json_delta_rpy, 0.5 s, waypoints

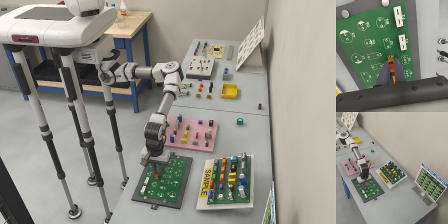R 597 -420 22, 0 0 -100, -100 0 0, 12. Base. Camera 885 -1240 952, -22 78 -58, 97 24 -4

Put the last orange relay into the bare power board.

{"arm": {"position": {"x": 0.1, "y": -0.1, "z": -8.1}, "grip": 0.07}}
